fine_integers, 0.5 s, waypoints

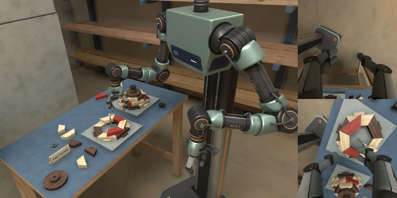R 377 -279 173, 1 0 -100, 82 -58 1, 47, tips 0 -32 146, 12 32 147, -12 32 147. L 287 319 181, 1 0 -100, 91 41 0, 48, tips 0 33 146, 12 -32 147, -12 -32 147. Base. Camera 725 832 883, -38 -78 -50, -88 47 -6
37698,-27854,17323,27891,14409,164,4718,0,-3245,14581,1152,3186,14672,-1151,3180,14672,28671,31900,18052,16999,26346,6,4807,0,3329,14562,1151,-3198,14697,-1151,-3178,14703,0,0,0

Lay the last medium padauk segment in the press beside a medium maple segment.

38397,-28684,16805,27909,14336,68,4783,0,-3275,14586,1152,3214,14673,-1152,3284,14674,29392,31043,18109,16912,26453,74,4842,0,3339,14589,1151,-3140,14704,-1152,-3116,14709,7197,-8410,-728
